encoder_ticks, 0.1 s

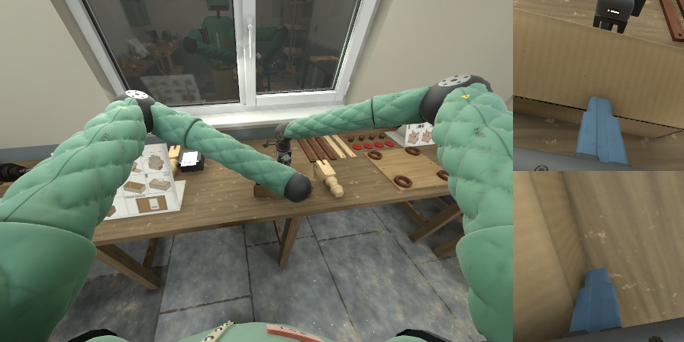R joints 99 29 -124 92 98 -61 -30, 826 -127 47, -1 0 -100, 100 -3 -1, 0. L joints 92 14 -111 124 33 -92 116, 633 -122 151, 76 -3 -65, -4 -100 0, 0. Torso joints 720. Base. Head 0 43. Camera 148 -2 664, 72 0 -69, 0 -100 0
3171,2380,642,3092,3161,1359,1704,0,3093,2205,784,3459,2427,996,3369,0,720,0,0,2048,2048,2537

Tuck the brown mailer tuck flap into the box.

3167,2381,645,3094,3151,1360,1709,0,3078,2199,755,3442,2365,997,3386,0,723,0,0,2048,2049,2536
